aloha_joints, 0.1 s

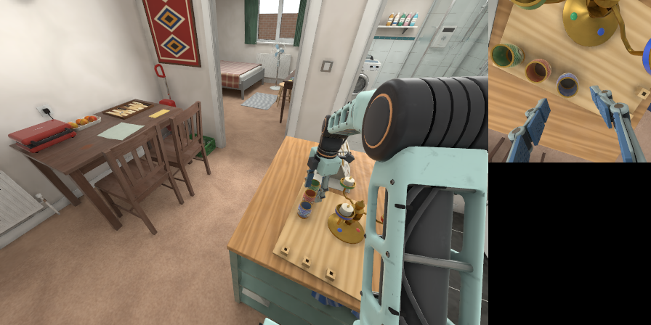R joints -19 33 -8 91 5 57 63, 549 121 978, 0 -1 -100, -80 -60 1, 71. Torso joints 361. Base. Camera -3 171 1509, 71 33 -63, 42 -91 0
[-0.338, 0.574, -0.147, 1.581, 0.086, 1.000, 1.093, 0.51, 0.361, 0.000, 0.000, 0.000]

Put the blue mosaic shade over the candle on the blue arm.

[-0.339, 0.639, -0.135, 1.618, 0.099, 0.891, 1.087, 0.51, 0.361, 0.000, 0.000, 0.000]
